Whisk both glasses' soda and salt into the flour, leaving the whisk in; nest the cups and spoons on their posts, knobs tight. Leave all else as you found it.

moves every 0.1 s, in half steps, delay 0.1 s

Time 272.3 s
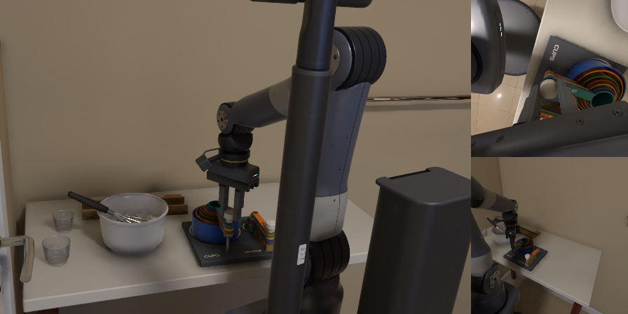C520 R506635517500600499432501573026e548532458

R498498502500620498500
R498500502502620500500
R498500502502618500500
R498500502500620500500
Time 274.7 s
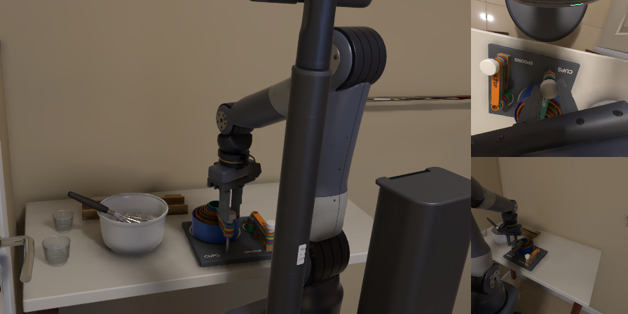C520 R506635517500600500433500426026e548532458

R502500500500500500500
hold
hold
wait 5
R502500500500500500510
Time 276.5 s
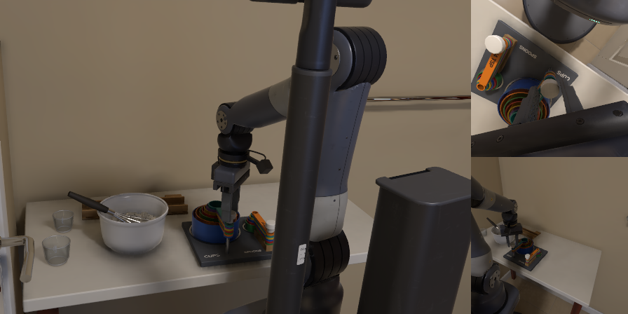C520 R506635517500600501485501401035e548532458

R502500500498388502500
R502500500498390500500
R500500500500388500500
R500500500500386502500
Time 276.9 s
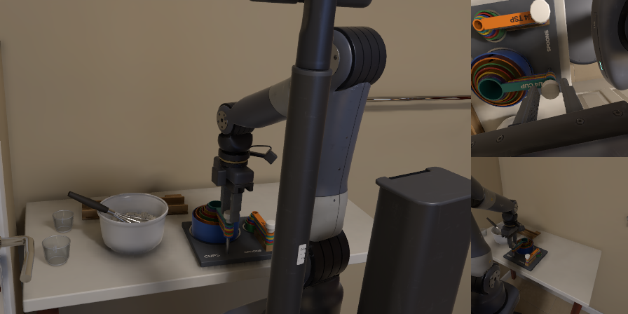C520 R506635517500600500564500423035e548532458

R502500500500390502500
R502498500500388500500
R500498500500388500500
R500500500500388500500
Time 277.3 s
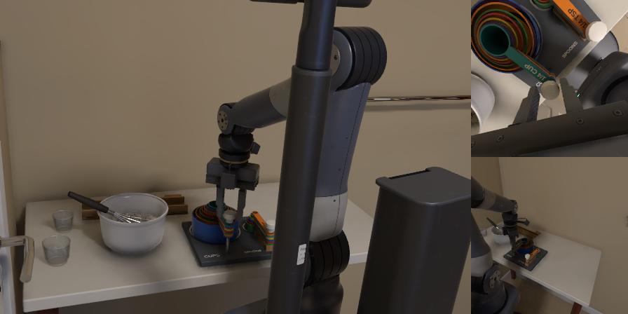C520 R506635517500600500600500496035e548532458

R500500500498388500500
R502500500498388500500
R502500500500388502500
R502500500500388502500
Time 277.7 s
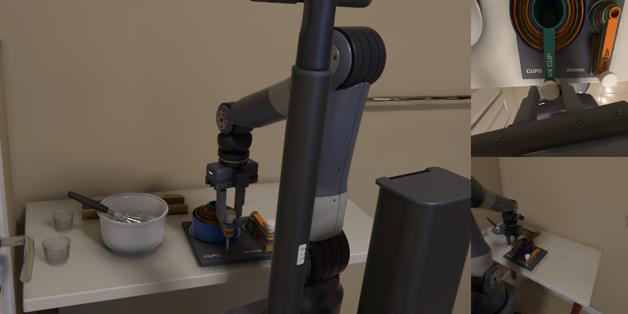C520 R506635517500600500570500571035e548532458

R500500500500388500500
R500500500500388500500
R500500500500390500465
R502498500500420500500
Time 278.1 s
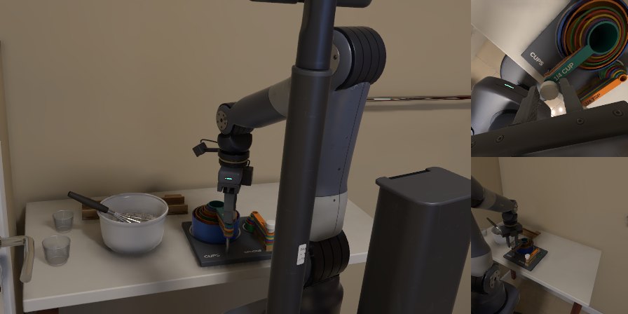C520 R506635517500600500494500600035e548532458

R502498500500466500500
hold
R502498502500502500500
R502498502500536500500
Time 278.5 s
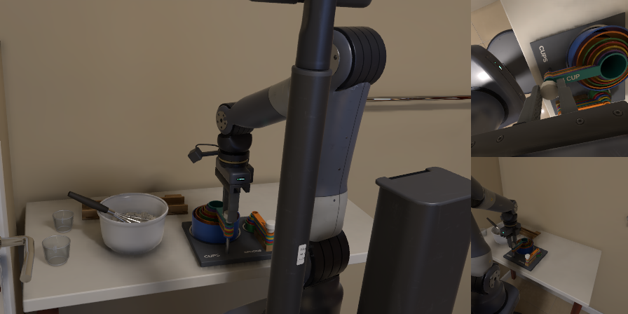C520 R506635517500600500469500595026e548532458

R502500502500582500500
R502500502500608500500
R500500502500616500500
R500500502500602500500
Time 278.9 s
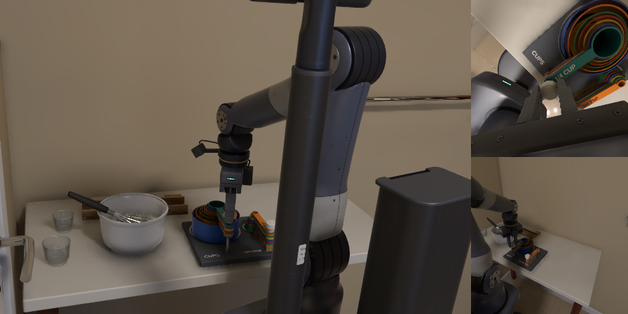C520 R506635517500600499528501596026e548531459

R500500502500576500500
R500500502500560500500
R500498502500556500500
R500498502500558500500
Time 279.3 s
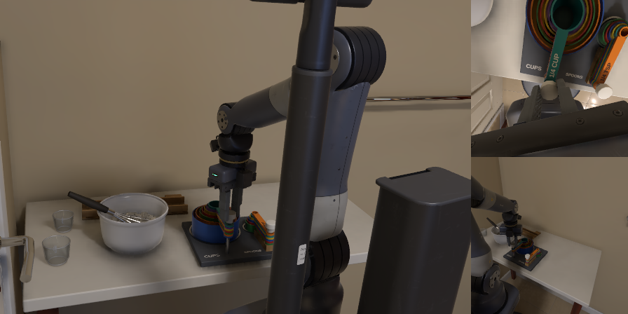C520 R506635517499600499575501566026e548532459

R500498502500558498500
R500498502500556498500
R500498502502556500500
R500498502502558500500
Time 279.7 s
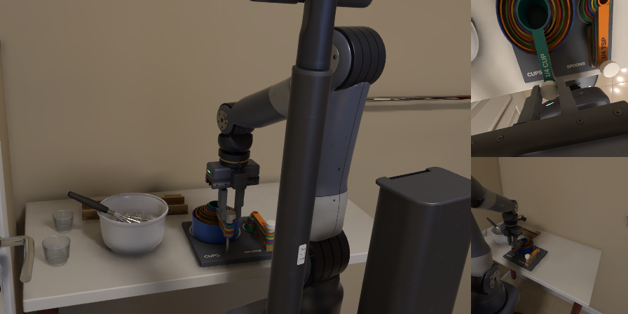C520 R506635517500600499596501529026e548532458

R500498502502558498500
R500498502500546498500
R500500500500492502500
hold
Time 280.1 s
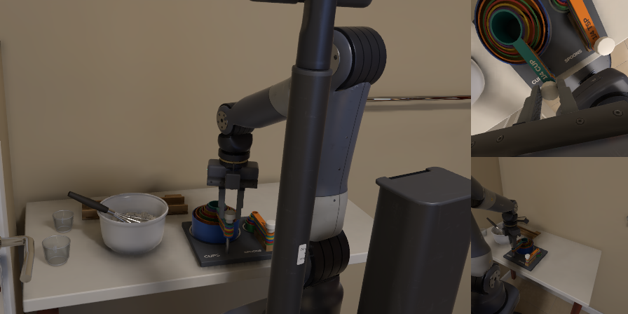C520 R506635518500600500600500497026e548532458

hold
hold
hold
R500500498500512500500
R500500498500526500500
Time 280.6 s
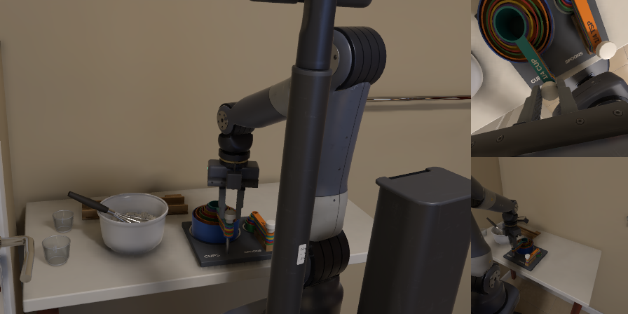C520 R506635518500600500600500505026e548532458

R500500498500534502500
R500500498500534502500
R500500500500524500500
hold
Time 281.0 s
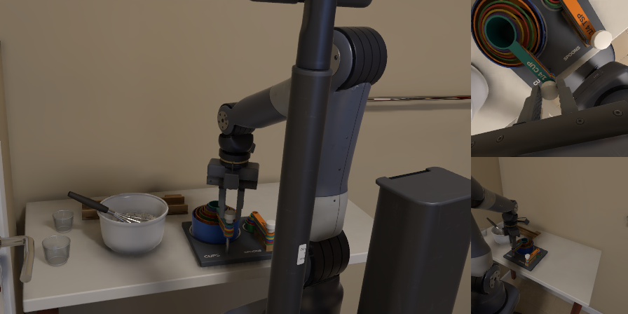C520 R506635517499600500599501484026e548532458

hold
R500500500500516500500
R500500500500528500500
R500500500500524500500
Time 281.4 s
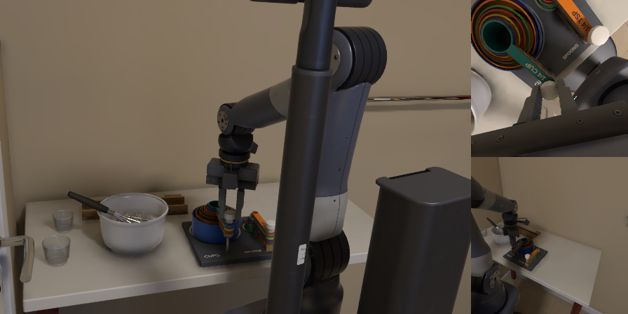C520 R506635517500600500597500476027e548532458

hold
hold
R498500500500502502516
hold
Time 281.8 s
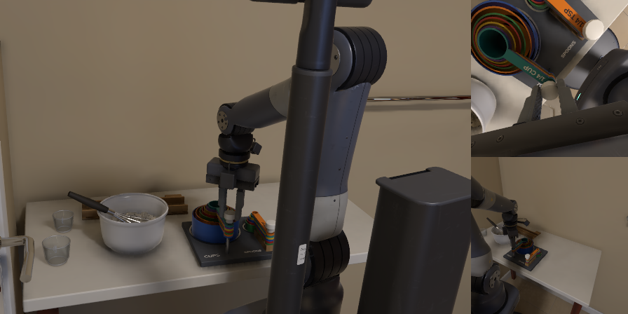C520 R506635517500600501595500470026e548532458

hold
R502500500
hold
hold
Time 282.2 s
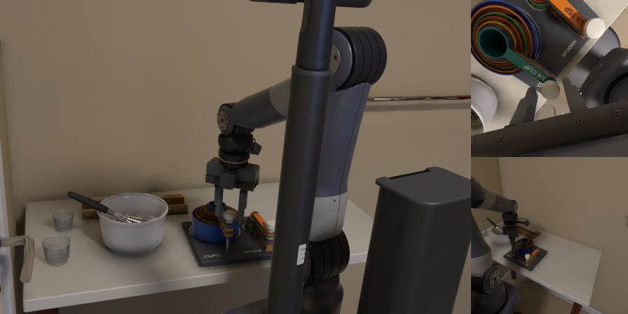C520 R506635517499600500595501469042e548532458

hold
R500468500
R500432500
R502408500
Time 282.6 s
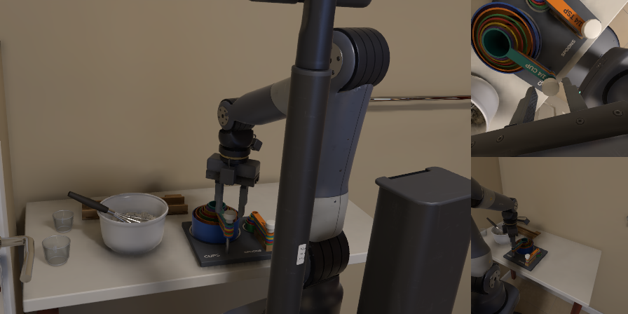C520 R506630517499600500595501469042e549532457

R502402500
R500412500
R500430502
R500460502
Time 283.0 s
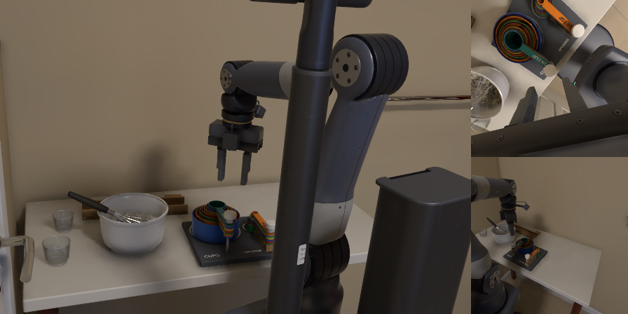C520 R506609517499600501595501469042e554533449

hold
R502500500
R502500500
hold
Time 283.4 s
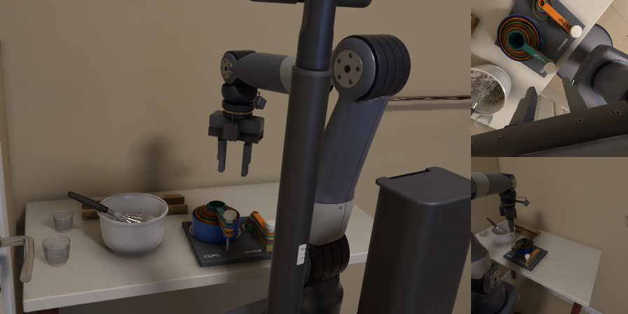C520 R506608517499600500595501469042e554533449

hold
hold
hold
hold
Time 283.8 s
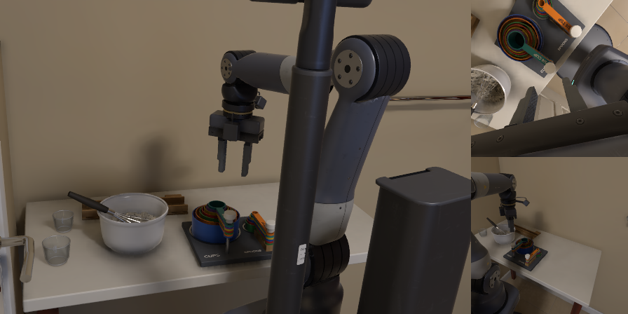C520 R506608517499600500595501469042e554533449

hold
hold
hold
hold
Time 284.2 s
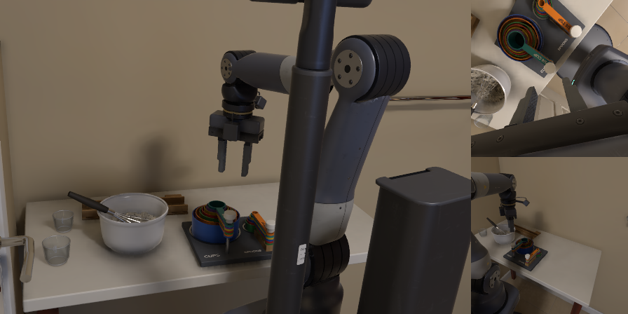C520 R506608517499600500595501469042e554533449

done
